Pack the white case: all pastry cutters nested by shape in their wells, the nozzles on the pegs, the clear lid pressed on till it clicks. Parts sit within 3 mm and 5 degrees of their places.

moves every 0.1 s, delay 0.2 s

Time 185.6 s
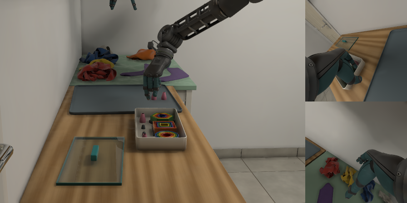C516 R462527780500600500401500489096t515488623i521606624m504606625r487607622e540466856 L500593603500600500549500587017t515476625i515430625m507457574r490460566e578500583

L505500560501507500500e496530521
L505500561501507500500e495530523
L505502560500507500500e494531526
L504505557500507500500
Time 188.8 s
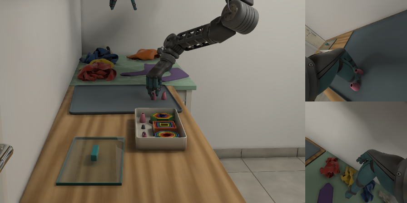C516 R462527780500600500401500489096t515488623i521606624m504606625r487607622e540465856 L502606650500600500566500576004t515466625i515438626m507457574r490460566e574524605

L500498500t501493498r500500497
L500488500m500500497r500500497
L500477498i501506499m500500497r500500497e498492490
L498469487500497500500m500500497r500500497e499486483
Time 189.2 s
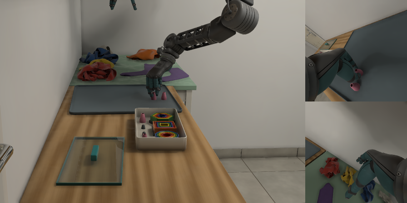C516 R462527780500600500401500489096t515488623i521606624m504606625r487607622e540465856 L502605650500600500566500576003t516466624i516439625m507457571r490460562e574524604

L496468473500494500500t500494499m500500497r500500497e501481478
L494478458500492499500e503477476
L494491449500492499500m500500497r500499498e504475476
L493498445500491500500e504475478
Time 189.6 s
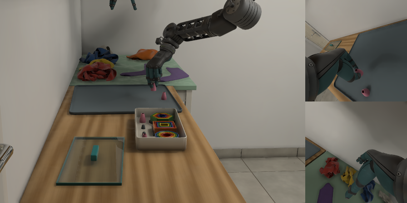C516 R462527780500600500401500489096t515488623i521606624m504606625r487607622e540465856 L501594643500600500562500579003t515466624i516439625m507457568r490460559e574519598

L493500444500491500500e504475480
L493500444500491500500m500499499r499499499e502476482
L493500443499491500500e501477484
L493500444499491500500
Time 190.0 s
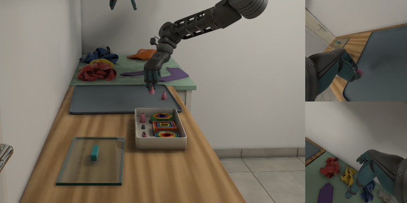C516 R462527780500600500401500489096t515488623i521606624m504606625r487607622e540465856 L499593621500600501551500586003t515466624i516439625m507457565r490459558e576509589

L493501444500491500500
L493501444500491500500
L493500444500491500500
L493499444500491500500
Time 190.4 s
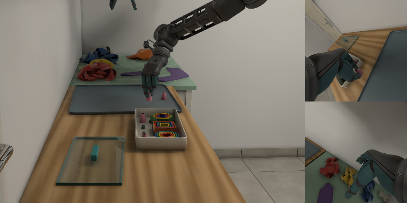C516 R462527780500600500401500489096t515488623i521606624m504606625r487607622e540465856 L497593598500600500540500592003t515466624i516439625m507456565r489458557e577500584

L493500444499491500500
L492501444499491500500
L493503447500491500500e493497499
L495507460500493500500
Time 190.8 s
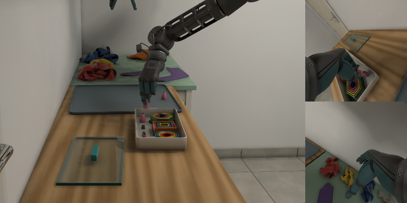C516 R462527780500600500401500489096t515488623i521606624m504606625r487607622e540465856 L494593572500600500526500596003t515466624i516439625m507456565r489458557e576495581

L497509475499496500500
L499508491500498500500
hold
hold
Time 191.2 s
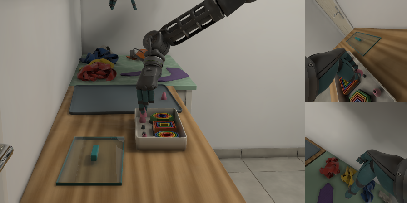C516 R462527780500600500401500489096t515488623i521606624m504606625r487607622e540465856 L493596560500600500520500598003t515466624i516439625m507456565r489458557e574496581

L500500500499500500500
hold
hold
L501503500
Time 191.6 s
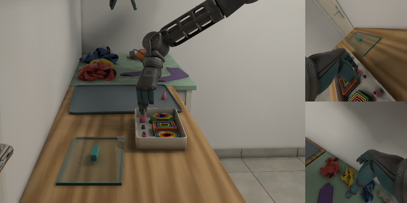C516 R462527780500600500401500489096t515488623i521606624m504606625r487607622e540465856 L493596560500600500519500598003t515466624i516439625m507456565r489458557e574496581

L502507500
L502515501
L500520501
L499520501
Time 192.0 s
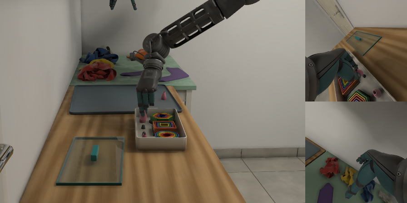C516 R462527780500600500401500489096t515488623i521606624m504606625r487607622e540465856 L494599560500600500519500598003t515466624i516439625m507456565r489458557e574498583

L500515500
L500509499
L500506500
hold
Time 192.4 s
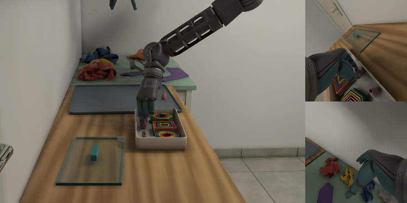C516 R462527780500600500401500489096t515488623i521606624m504606625r487607622e540465856 L494605560500600500519500598003t515466624i516439625m507456565r489458557e573503585

hold
hold
L500500500
Lt502494498
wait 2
Lt500496499i500504499
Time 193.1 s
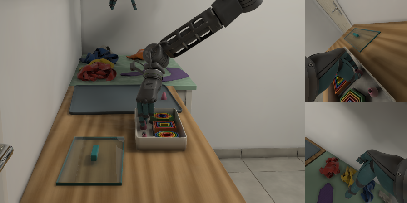C516 R462527780500600500401500489096t515488623i521606624m504606625r487607622e540465856 L494605560500600500519500598003t515466624i516439625m507456565r489458557e573503586

Lt500499500i500501500
Lt500502500i500498500
L500500500t500504500i500496500
L500499500t500509500i500492500m500500502r500500501
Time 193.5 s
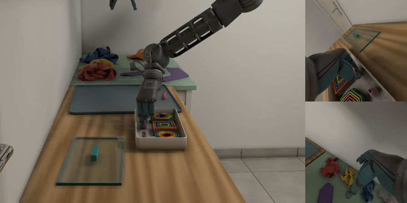C516 R462527780500600500401500489096t515488623i521606624m504606625r487607622e540465856 L494606560500600500519500598004t516466624i515439625m507456565r489458557e573503586

L500497500t500513500i500488500m500499503r500501505
L500487500t500510500i500492500m499499504
L501477503m499500506r500501506
L504470516500503500500r501501505
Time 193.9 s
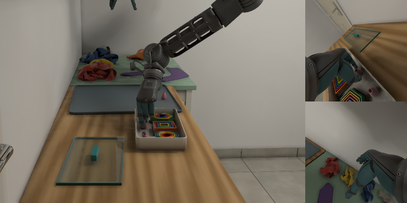C516 R462527780500600500401500489096t515488623i521606624m504606625r487607622e540465856 L494605560500600500519500598016t515475624i516431626m507455566r489458558e573503585

L508472532501507500500m500501504
L511483546501509500500
L512494553500509500500
L513500557500508499500m500500501
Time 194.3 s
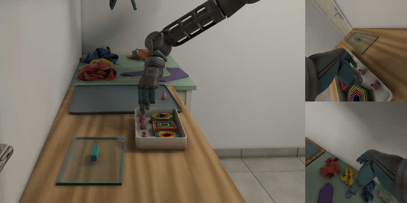C516 R462527780500600500401500489096t515488623i521606624m504606625r487607622e540465856 L495593569500600500525500597024t515480624i516427626m506456572r490460565e577494580

L514501557501508499500
L513500555501509500500e502508504
L513500555500509500500m500500501
L512499556500509500500
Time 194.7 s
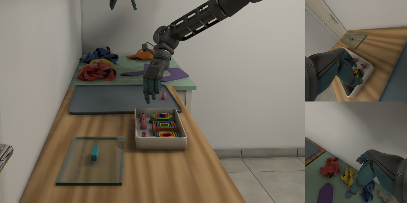C516 R462527780500600500401500489096t515488623i521606624m504606625r487607622e540465856 L499593589500600500535500594024t515480624i516427626m506456573r490460566e579496581

L513500557501509500500
L514500556501509500500
L513500556500508500500
L512500556500508500500e500524518
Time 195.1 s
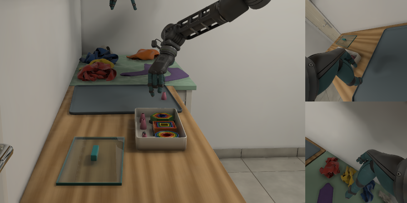C516 R462527780500600500401500489096t515488623i521606624m504606625r487607622e540465856 L504593612500600500547500588024t515480624i516427626m506456574r490460566e580502585

L513501556501509500500e499524519
L513502555500509500500e499525521
L513506552500509500500e500526524
L509512540500507500500e499520521
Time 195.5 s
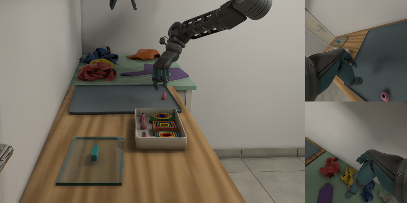C516 R462527780500600500401500489096t515488623i521606624m504606625r487607622e540465856 L508593634500600500557500582024t515480624i516427626m506456574r490460566e580511592

L505518524500505500500
L502514509500503500500
hold
hold
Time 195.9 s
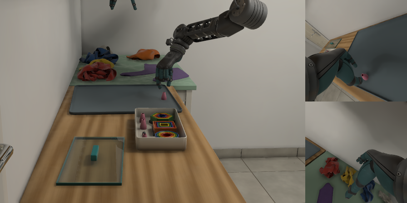C516 R462527780500600500401500489096t515488623i521606624m504606625r487607622e540465856 L512598652500600499565500576024t515480624i516427626m506456574r490460566e580521601

hold
L500504500t500495500i500505500
L500509500
L500514500i499505500
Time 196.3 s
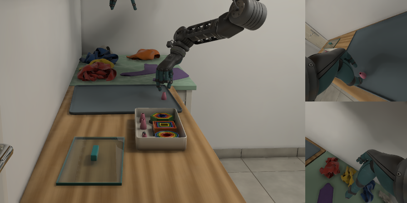C516 R462527780500600500401500489096t515488623i521606624m504606625r487607622e540465856 L512599652500600500566500575024t515480624i516427626m506456574r490460566e580521601

L501516500t499496500i499505500
L501514500t500496500i500505500
L500509500t500496500i501506500
Lt500496500i501506500
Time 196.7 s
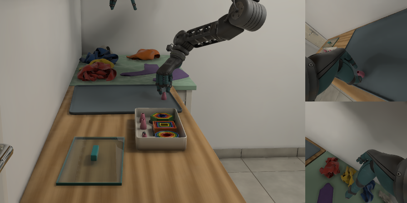C516 R462527780500600500401500489096t515488623i521606624m504606625r487607622e540465856 L512604651500600500566500575016t515475624i515432626m506456574r490460566e580522603

Lt500496500i500506500
L500500500t500496500i500506500
Lt500496500i501506500
Lt500499499i501503499
